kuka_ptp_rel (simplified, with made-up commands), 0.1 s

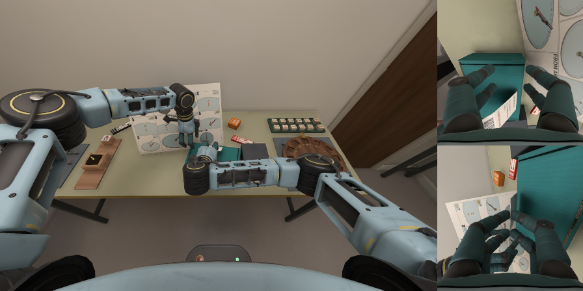R joints 58 9 -91 106 4 -105 -84, 476 28 988, 81 -13 -57, -56 9 -82, 0, tips 19 -7 131, 19 7 131, -19 7 130, -19 -7 131. L joints 95 22 -113 73 101 -71 -142, 553 123 956, 0 0 -100, 99 -16 0, 48, tips 19 32 131, 19 -32 131, -19 -32 131, -19 32 131. Torso joints 769. Base. Head 0 52. Camera 130 1 1462, 61 0 -79, 0 -100 0

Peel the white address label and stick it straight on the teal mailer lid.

R: PTP_REL {A1 -0.57, A2 -0.17, A3 -0.72, A4 -0.54, A5 -0.60, A6 0.40, A7 0.62}
L: PTP_REL {A1 -0.05, A2 -0.08, A3 0.00, A4 -0.10, A5 -0.01, A6 0.02, A7 -0.01}
L: GRIP(30.3)
L: SET_thumb({thumb_x 0.0, thumb_y -5.9, thumb_z 0.0})
L: SET_index({index_x 0.0, index_y 6.2, index_z 0.0})
L: SET_middle({middle_x 0.0, middle_y 6.2, middle_z 0.0})
L: SET_ring({ring_x 0.0, ring_y -6.0, ring_z 0.0})
